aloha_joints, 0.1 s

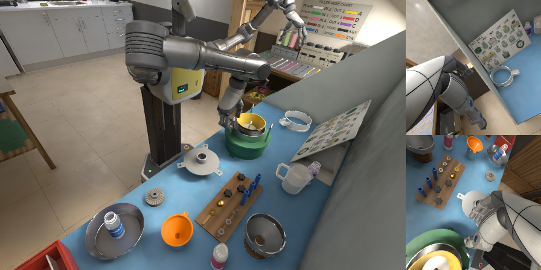R joints 114 55 -98 106 -66 88 -17, 495 -93 1014, 3 42 -91, -9 -90 -42, 43, tips 14 21 134, 25 81 135, 7 80 135, -11 44 71. L joints -28 93 76 115 102 -98 25, 385 554 1197, 0 0 -100, -100 0 0, 104, tips 9 10 133, 25 -112 135, 7 -113 135, -11 -113 131. Torso joints 613. Base. Camera 813 -662 1464, -49 59 -65, 73 68 7
[-0.486, 1.625, 1.333, 2.015, 1.789, -1.709, 0.432, 1.00, 0.009, 0.010, 0.133, 0.025, -0.112, 0.135, 0.007, -0.113, 0.135, -0.011, -0.113, 0.131, 1.995, 0.959, -1.704, 1.853, -1.155, 1.528, -0.299, 0.42, 0.014, 0.021, 0.134, 0.025, 0.081, 0.135, 0.007, 0.080, 0.135, -0.011, 0.044, 0.071, 0.613, 0.000, 0.000, 0.000]

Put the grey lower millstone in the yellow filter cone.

[-0.486, 1.624, 1.333, 2.014, 1.788, -1.710, 0.431, 1.00, 0.009, 0.010, 0.133, 0.025, -0.112, 0.135, 0.007, -0.113, 0.135, -0.011, -0.113, 0.131, 1.991, 1.037, -1.760, 1.915, -1.192, 1.547, -0.276, 0.42, 0.013, 0.021, 0.134, 0.025, 0.081, 0.135, 0.007, 0.080, 0.135, -0.011, 0.044, 0.071, 0.613, 0.000, 0.000, 0.000]
